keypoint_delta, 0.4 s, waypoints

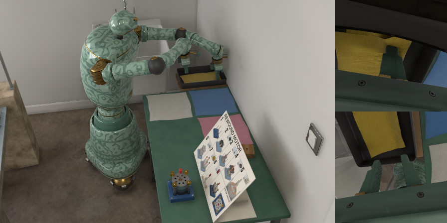R 86 1204 1888, 9 96 27, 13 25 -96, 35. L 295 1311 1943, 8 100 1, 12 0 -99, 0. Base. Camera 1335, -2 63 77, 100 2 0

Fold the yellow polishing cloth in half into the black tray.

R500501500 L500503499 B500501500
